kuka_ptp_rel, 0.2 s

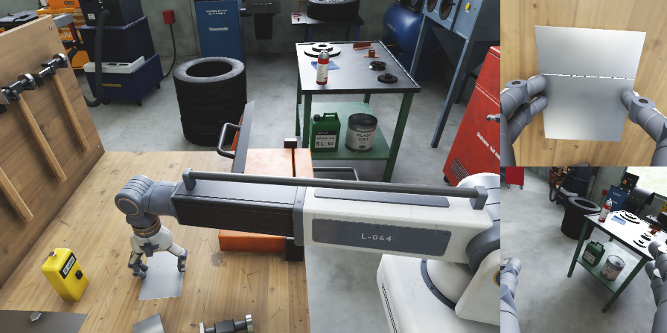R joints 22 84 31 79 -60 -20, 653 -194 208, 77 60 -21, 64 -69 34, 126, tips 0 -75 146, 12 74 147, -12 74 147. L joints 80 86 203 0 -85 19, 161 785 16, 0 1 -100, 15 -99 -1, 76, tips 0 48 145, 12 -46 147, -12 -46 146. Torso joints 675. Camera -303 495 685, 79 9 -60, 7 -100 -5

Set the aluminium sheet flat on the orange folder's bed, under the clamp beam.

R: PTP_REL {A1 0.08, A2 -0.02, A3 0.2, A4 0.04, A5 -0.08, A6 -0.03}
L: PTP_REL {A1 -0.26, A2 1.62, A3 -2.9, A4 0.00, A5 -1.58, A6 0.26}
L: GRIP(61.6)
